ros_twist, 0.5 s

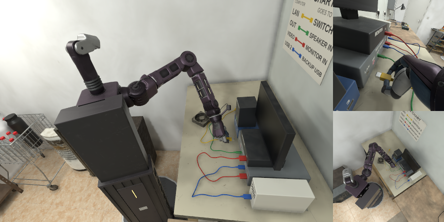R -98 -542 913, -24 -42 -87, -88 48 1, 5, tips 13 25 91, 15 47 93, 5 38 53, -8 36 47, -18 35 42. Base. Camera -642 -239 1632, 79 -4 -62, -19 -97 -18

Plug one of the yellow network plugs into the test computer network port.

twist: {linear: {x: -0.005, y: -0.015, z: -0.009}, angular: {x: 0.01, y: 0.00, z: 0.00}}
gripper: {position: 0.000}
thumb: {thumb_x: 0.000, thumb_y: 0.000, thumb_z: 0.000}
index: {index_x: 0.000, index_y: 0.000, index_z: 0.000}
middle: {middle_x: 0.000, middle_y: 0.000, middle_z: 0.000}
ring: {ring_x: 0.000, ring_y: 0.000, ring_z: 0.000}
little: {little_x: 0.000, little_y: 0.000, little_z: 0.000}
cmd_vel: {linear: {x: 0.000, y: 0.000}, angular: {z: 0.000}}
